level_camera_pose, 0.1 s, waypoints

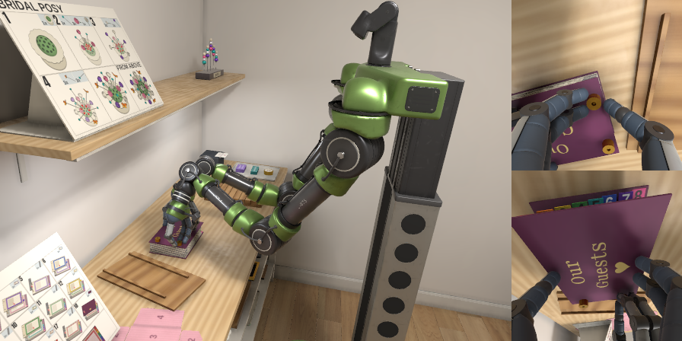R -240 696 1214, -6 91 -41, 97 -4 -22, 92, tips 0 -55 146, 12 55 146, -12 53 147. L -221 698 1102, 0 100 0, -53 0 -85, 18, tips 0 17 145, 12 -19 147, -12 -17 145. Base. Camera 760, 2 36 93, 100 -6 0
R440674553494591459597496478092t500500500i500500500m500500500 L445674526500600500447500415018t500500500i500500500m500500500 B500500500

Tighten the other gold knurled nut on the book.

R440676553495591460597495478090t500502500i500498501 L445675526500600500446500416013t500496500i500505500m500502501
